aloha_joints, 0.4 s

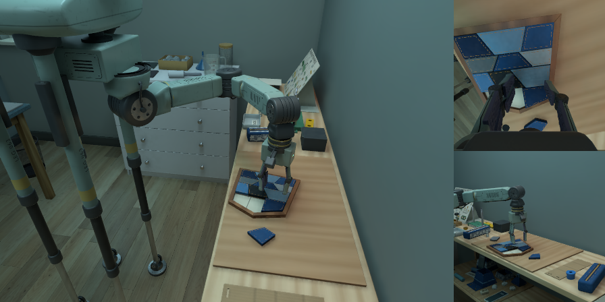R joints -55 88 84 117 89 96 43, 661 -26 63, 0 0 -100, 97 -26 0, 56. Torso joints 577. Base. Camera 655 -728 608, -17 83 -53, 98 20 0
[-0.958, 1.542, 1.470, 2.043, 1.553, 1.674, 0.746, 0.47, 0.577, 0.000, 0.000, 0.000]

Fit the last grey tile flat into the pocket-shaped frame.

[-1.229, 1.532, 1.460, 2.051, 1.557, 1.682, 1.323, 0.47, 0.578, 0.000, 0.000, 0.000]
